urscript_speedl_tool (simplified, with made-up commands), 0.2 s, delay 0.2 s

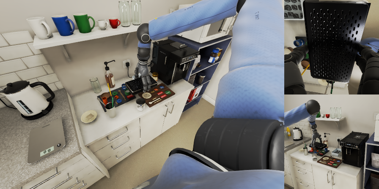R -7 521 663, -7 99 11, 50 12 -86, 124, tips 0 -75 177, 15 71 178, -15 71 178. Base. Head -34 44. Camera 743, 0 69 72, 100 0 0

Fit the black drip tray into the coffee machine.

speedl(in_tool([0.243, 0.066, 0.118, -0.01, 0.00, -0.01]), a=5)
rq_move(72)
set_thumb([0.000, 0.000, 0.000])
set_index([0.000, 0.000, 0.000])
set_middle([0.000, 0.000, 0.000])
set_base([0.000, 0.000, 0.00])
set_head([0.00, 0.00])
